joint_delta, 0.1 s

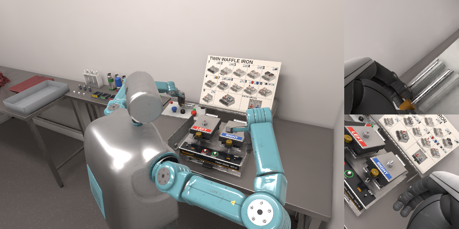R joints 145 76 -105 125 110 -72 11, 399 -262 292, 0 0 -100, 77 64 0, 34, tips 15 22 125, 23 71 126, 6 71 125. L joints 101 58 -116 67 60 -42 65, 630 535 37, 8 6 -100, -83 -55 -10, 13, tips 15 -33 124, 24 -61 126, 6 -61 125. Torso joints 281. Base. Camera -189 -718 909, 43 73 -54, 83 -55 -9

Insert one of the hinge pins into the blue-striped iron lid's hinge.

R500500500500500500500501t500500500m500500500 L550525511537552477404487t502485495i499509497m500507497 B500500500
